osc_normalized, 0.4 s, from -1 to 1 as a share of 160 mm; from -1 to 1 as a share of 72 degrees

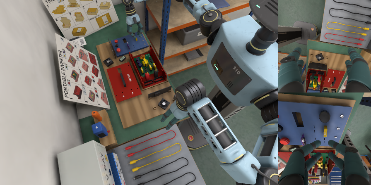R 355 -541 90, -3 38 -93, -100 -9 0, 17, tips 18 -17 131, 19 16 131, -19 17 131, -19 -16 131. L 377 93 233, 0 0 -100, 98 18 0, 112, tips 19 66 131, 19 -66 131, -19 -66 131, -19 66 131. Base. Camera 563 249 896, -9 -43 -90, -94 33 -6

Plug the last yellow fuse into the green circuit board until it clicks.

[0.003, -0.012, -0.044, 0.002, 0.001, -0.015, 0.69, 0.000, 0.000, 0.000, 0.000, 0.000, 0.000, 0.000, 0.000, 0.000, 0.000, 0.000, 0.000, 0.000, 0.000, 0.000, 0.000, 0.000, 0.000, -1.00, 0.000, 0.000, 0.000, 0.000, 0.000, 0.000, 0.000, 0.000, 0.000, 0.000, 0.000, 0.000, 0.000, 0.000, 0.000]
